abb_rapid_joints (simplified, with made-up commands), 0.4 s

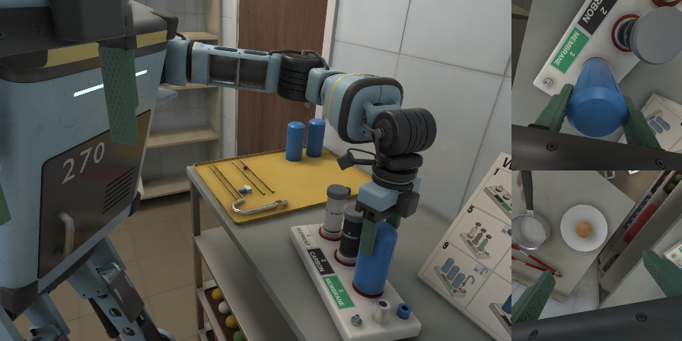R joints 15 134 31 119 140 -87 41, 320 -291 431, 0 0 -100, 0 100 0, 110. L joints 103 20 -91 74 -94 87 -161, 566 109 141, 0 0 -100, 57 82 0, 58. Torso joints 473. Base. Camera 500 -466 536, -25 86 -44, 95 30 4
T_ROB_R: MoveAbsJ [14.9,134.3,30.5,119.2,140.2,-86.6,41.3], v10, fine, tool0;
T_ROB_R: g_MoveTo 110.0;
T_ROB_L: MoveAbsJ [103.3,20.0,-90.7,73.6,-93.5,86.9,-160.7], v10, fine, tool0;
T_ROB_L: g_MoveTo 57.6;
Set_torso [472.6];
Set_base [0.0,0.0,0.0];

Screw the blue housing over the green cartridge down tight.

T_ROB_L: g_MoveTo 67.6;
Set_base [-0.1,0.0,0.0];
